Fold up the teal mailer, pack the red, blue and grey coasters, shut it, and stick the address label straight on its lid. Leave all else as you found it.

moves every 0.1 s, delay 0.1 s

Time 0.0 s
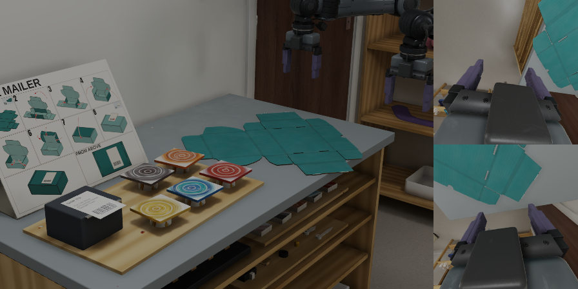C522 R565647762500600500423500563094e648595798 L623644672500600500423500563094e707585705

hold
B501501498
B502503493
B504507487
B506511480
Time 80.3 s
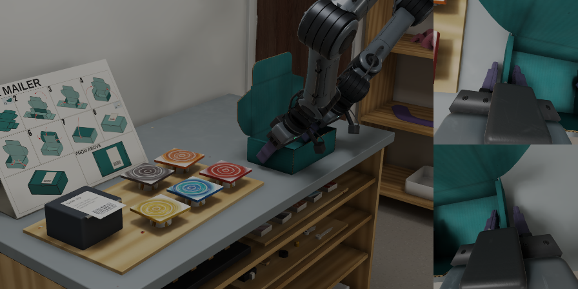C522 R565674704453579539564500577034e643589745 L531674664453579539564500577034e550571575

R509472492 L510472492
R510472492 L511472492
R510474493 L509474493
R506485496 L505485496
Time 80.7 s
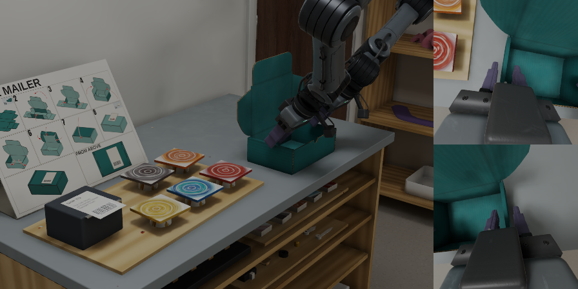C522 R569663701453579539564500577034e645589748 L535663661453579539564500577034e550565570

L502496499
R500500500
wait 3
R499500500 L500500500
hold
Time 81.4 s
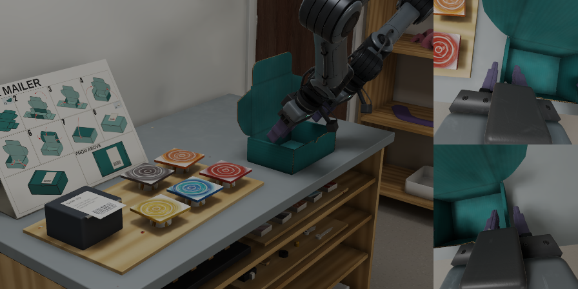C522 R570660701453579539564500577034e646589749 L536660660452579539564500577034e549563568

hold
hold
R500498500 L500498500e497496502
R500493500e499492500 L500492500e497490502
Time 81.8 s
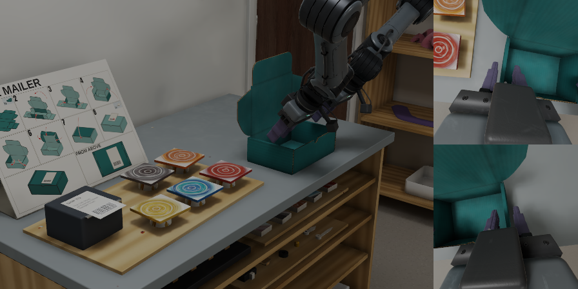C522 R569660701453579539564500577034e646589749 L536660660453579539564500577034e549562569

R499487500e499486500 L499487500e499486500
R499487500e499486499 L500488500e501487500
R500493500e500492499 L500493500e500492500
Re500498500
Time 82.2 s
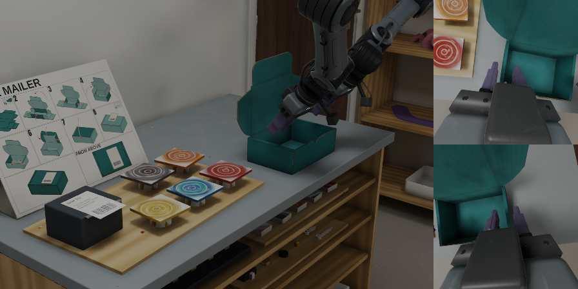C522 R569655701453579539564500577034e645584749 L536655660452579539564500577034e549558569

hold
hold
hold
hold
B498505500
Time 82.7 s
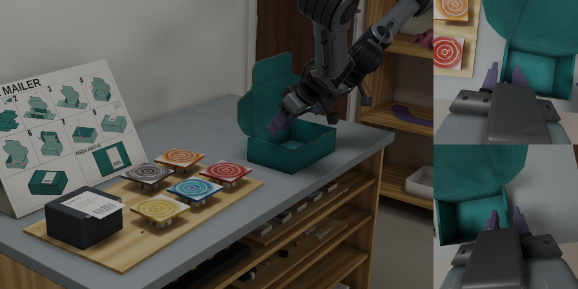C522 R569655701453579539564500577034e646584749 L536655660452579539564500577034e549557569

B492516500
B485529500
B480541500
B476548499
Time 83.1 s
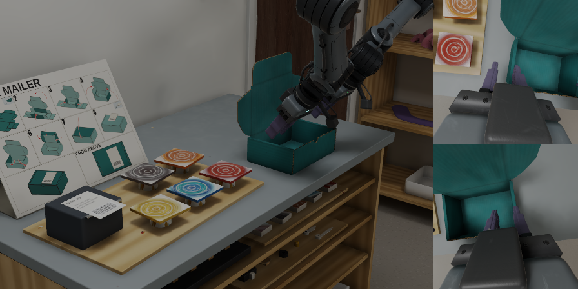C522 R566655688453579539564500577034e643584736 L533655648452579539564500577034e546557556

B475550499
B476548499
B480541500
B485530500
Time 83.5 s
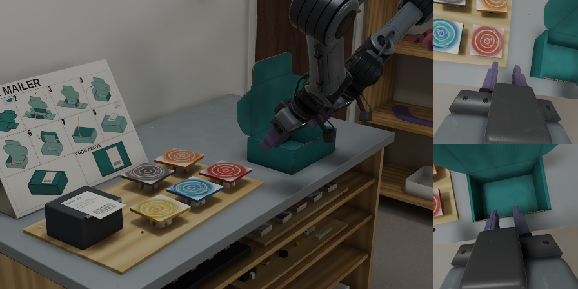C522 R561655667453579539564500577034e638584718 L528655627453579539564500577034e541557539

B492517500
L501500503
hold
hold
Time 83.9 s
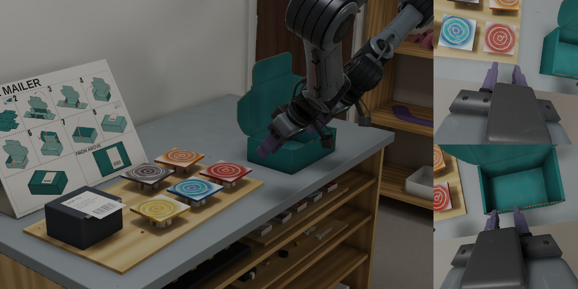C522 R559655661453579540564500577034e636584709 L526655621453579539564500577034e539557529

hold
hold
hold
R505496513504489495500 L497500499494507509500
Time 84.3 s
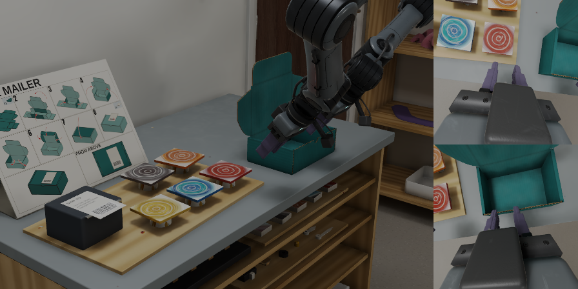C522 R560655661453579540564500577034e636584709 L526655621453579539564500577034e539557530

R509492526507478489500 L494499498488513519497
R512491534508474487500 L495500500486515522500
R512492531508473487500 L494500497486515523500
R510492529509474487500 L494499497486515524500
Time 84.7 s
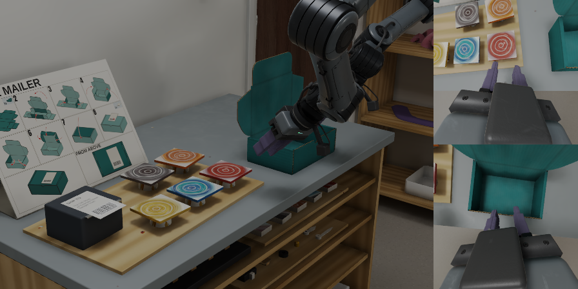C522 R564652672454583532535484592034e644582718 L524655620440571537573530561034e540562532

R511492530509474487497e521498514 L494498498486515524500
R512492531508474487497e517496513 L494498498486515523500
R511491532508474487500e512495512 L494498499486515523496
R511491531508474487500e507492511 L495498500486515523500
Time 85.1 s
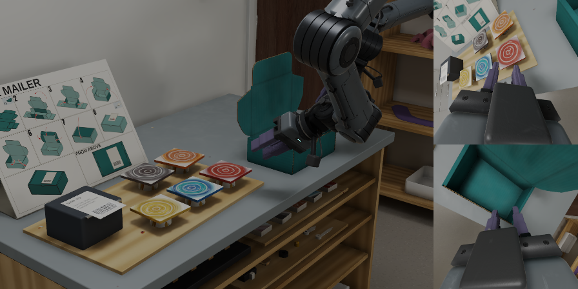C522 R569648685459588525492469595031e653580725 L521654619427555540568565534027e543571538

R511492532508474487500 L496499500486515523500e516514501
R510491535506474489500 L496499499486515523500e522513493
R509491538502473491500 L497499498486515522500e521510490
R506490541494474495500 L497498501486516522500e519508491
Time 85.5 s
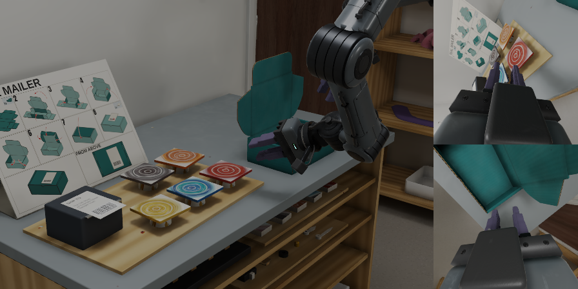C522 R574644700466592519450465579031e657574733 L519653619421537549545589504027e550577538

R500489543485478500500 L497498501487514521497e517506492
R495489539478484506500 L499499500492509513500
R491490533474490509500
R489490530472493510500
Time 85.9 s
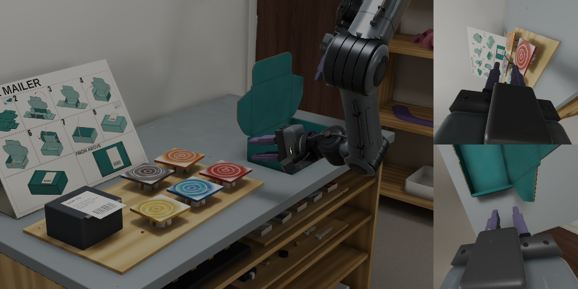C522 R574639719460590480428483567031e672560746 L518653619422526557521597484027e556579535

R488490529471495511500
R489490529471495511500
R490489526473496510500
R493491516483498506500
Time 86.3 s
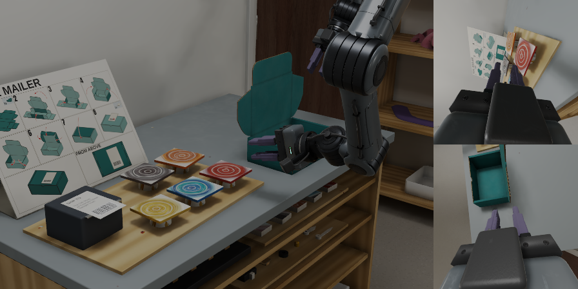C522 R570635730451569447424497565031e672559746 L518653619422526557521597485024e556579535

hold
R500501499499500500500
R500501499
hold
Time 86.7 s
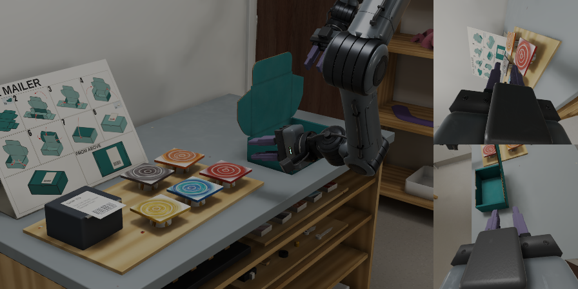C522 R569634733450562440423501564031e667559746 L518653619422526557521597485024e556579535

hold
L499514500
L497527501
L498532503
L497531503
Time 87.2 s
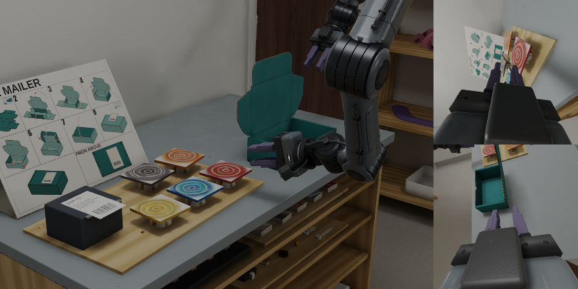C522 R569634733450562440424501564031e667559746 L517660620422526557521597485024e560585540

L491526506
L485519510
L485511510
L488506508
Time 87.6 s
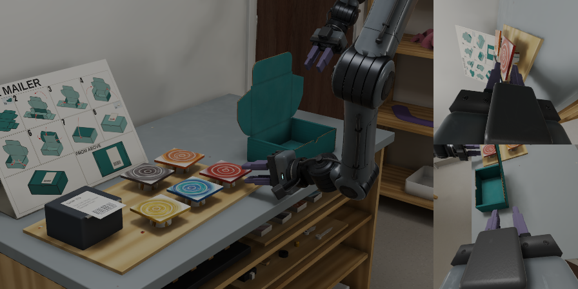C522 R569634733450562440424501564031e667559746 L513670623422525557521597485024e562590547

L490504507
L491502506500500500496
L494499504500500501500
L499497501501500502485
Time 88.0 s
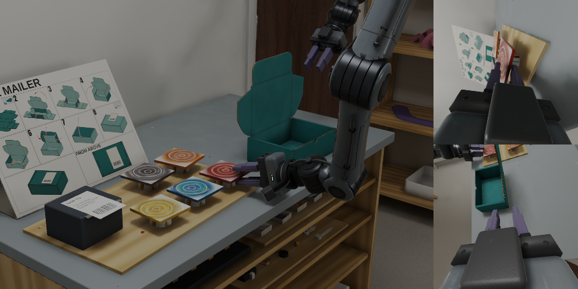C522 R569634733450562440424501564031e667559746 L509672626422525557520597485024e562590550

L501495500502500502500
L501495500502500503500
L500497500501500502497
hold
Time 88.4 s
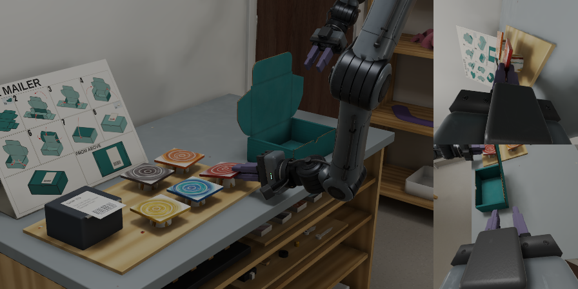C522 R569634733450562440424501564031e667559746 L509670626421521558517598488008e563591551

hold
hold
L500500500
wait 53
L501477501
L502455503499500498500
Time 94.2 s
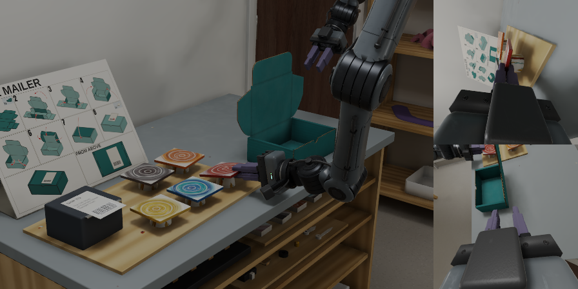C522 R569634733450562440424501564031e667559746 L509669626421521558517598487007e561589548

R499500500 L507453509494502492500e468464468
L517462519489504486500
L526474530487504483500
L531484537487504482500
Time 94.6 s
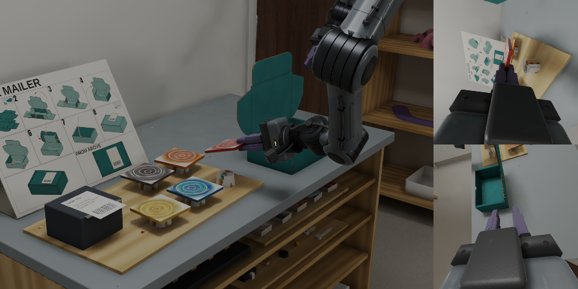C522 R569634733450562440424501564031e666559746 L513651630426535557528594478007e551577538

L533489543488503484500
L532492546490501488500e496514526
L532495547492500490500
L531497547493500491500
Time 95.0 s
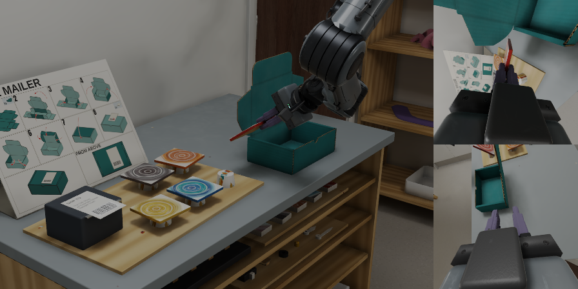C522 R569634733450562440424501564031e666559746 L527646648439561550547579461007e547578543

L530499547494500493500
L530500548496500494500
L531501548496500494500
L528501544496500495500
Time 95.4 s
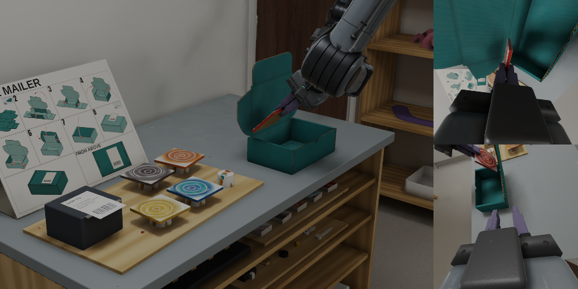C522 R569634733450562440424501564031e667559746 L543646671447573544556568453007e553590568

L518500528497501497500
L507500509
L500500500500500499500
hold
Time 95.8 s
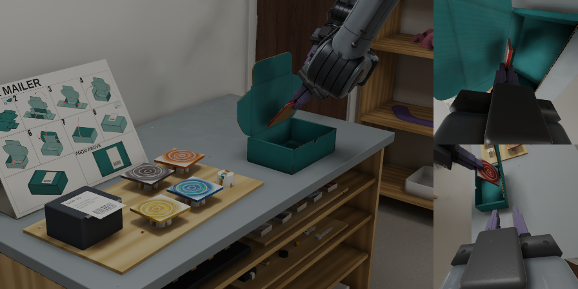C522 R569634733450562440424501564031e667559746 L549646681450577541558564450007e556593575

L500500500
L500502500
L499514501
L498528504
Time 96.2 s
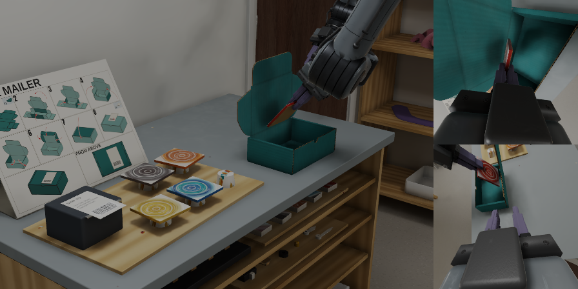C522 R569634733450562440424501564031e667559746 L549647681451577541559564451007e558593575

L498534505
L498534505
L498526503
L499516501
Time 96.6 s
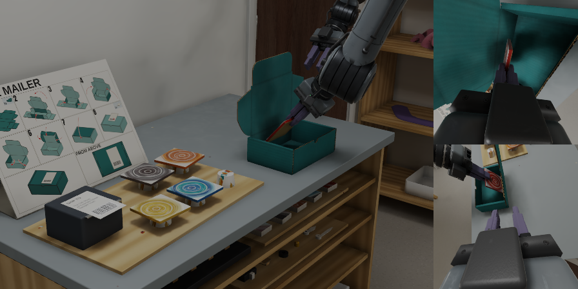C522 R569634733450562440424501564031e667559746 L548660683451577541559564451007e563596577

L499511501
L499510502500500500508
L498506502
L497499502500500500523
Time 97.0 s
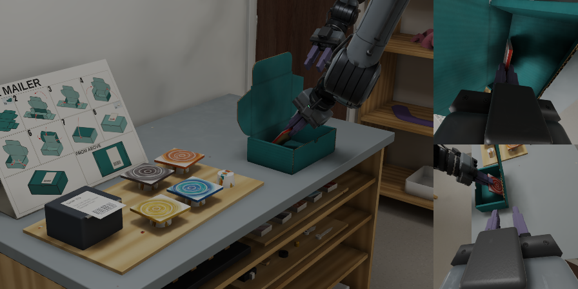C522 R569634733450562440424501564031e667559746 L548667684451577541559564451007e565597578

L496496503
L496497502
L502504498
L507513494498500498500
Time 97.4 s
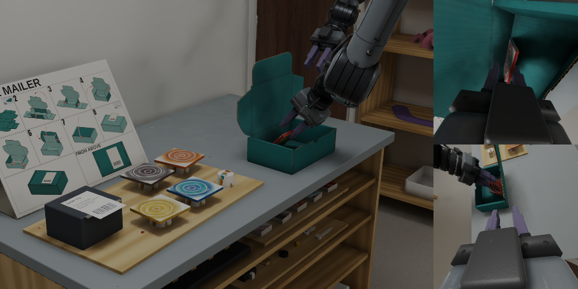C522 R569634733450562440424501564031e667559746 L546666685451577541559564451030e565597579

L510520492496500494500
L509521493494500492500
L507519495492500490500
L504515497491500488500
